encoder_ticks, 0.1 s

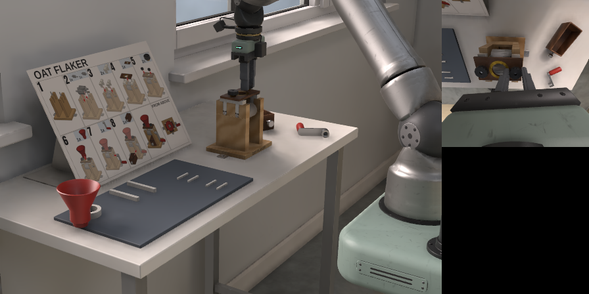R joints 23 40 -4 70 3 70 146, 605 -266 168, 0 0 -100, 12 -99 0, 26. Torso joints 514. Camera -352 1343 647, 51 -79 -33, -84 -55 1
2306,2506,2000,2845,2078,2844,3713,26,514

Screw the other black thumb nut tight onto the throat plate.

2337,2502,2055,2850,2039,2840,3452,41,514
